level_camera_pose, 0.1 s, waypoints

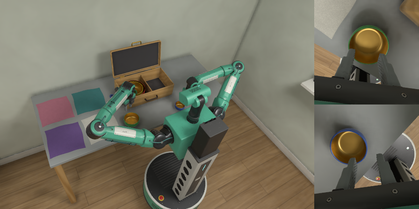R 388 1387 1286, -1 100 1, 97 1 -25, 35. L -73 1323 1122, 0 100 2, 59 -1 80, 41. Base. Camera 2293, 8 75 66, 99 -11 0
R597847572499600501597501475035 L482831531500600502559499580041 B500500500

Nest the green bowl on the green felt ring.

L482843519500600501562500579038
